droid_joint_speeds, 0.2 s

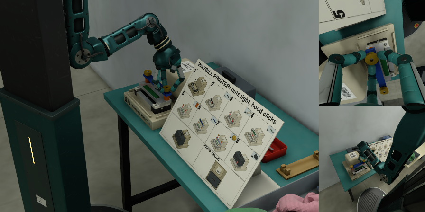R joints 19 -10 113 -31 -79 -128, 325 -145 136, -1 0 -100, -32 95 0, 29, tips 0 -24 152, 19 11 152, -20 11 152. Torso joints 828. Base. Camera -841 -956 994, 68 49 -55, 59 -81 0

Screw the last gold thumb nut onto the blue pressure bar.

[0.46, -0.26, 0.23, 1.27, 0.93, -2.18, 0.92, 0.000, 0.016, 0.005, -0.014, -0.009, 0.004, 0.015, -0.009, 0.006, 0.000, 0.000, 0.000, 0.00]
